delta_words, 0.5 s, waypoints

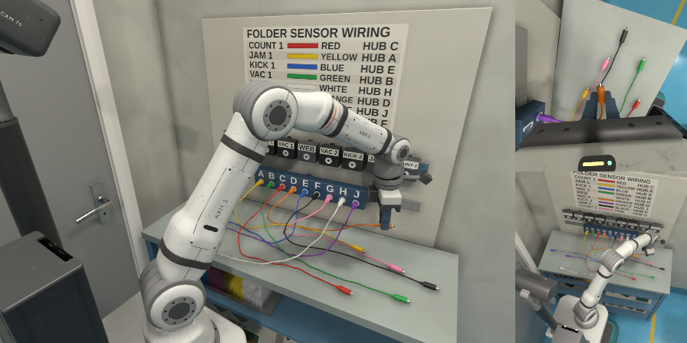R 331 517 742, 7 100 3, -15 4 -99, 13. Base. Camera 671, -1 43 90, 100 3 0

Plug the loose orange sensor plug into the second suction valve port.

R left 117 up 69 away 50 tipnear 1 ccw 35 close 13 B500500500
